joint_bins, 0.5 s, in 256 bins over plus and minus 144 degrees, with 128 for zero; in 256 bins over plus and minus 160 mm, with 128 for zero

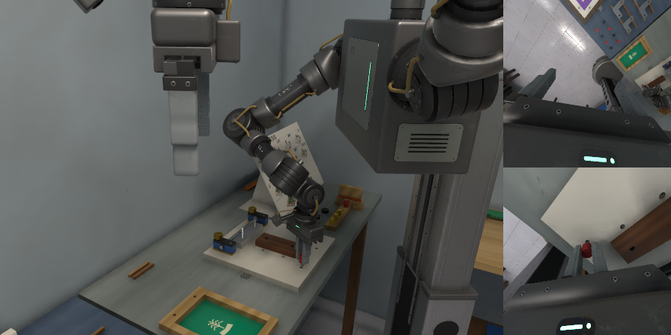R joints 56 9 -125 118 -70 -48 -7, 202 -124 53, 0 0 -100, 48 -88 0, 18. L joints -15 139 16 104 -69 44 127, 427 477 587, 0 0 -100, 0 -100 0, 110. Torso joints 929. Base. Camera 381 856 703, -3 -93 -36, -100 2 2

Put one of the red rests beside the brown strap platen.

128 128 128 127 129 128 126 3 128 128 128 128 128 128 128 255 128 128 128 128
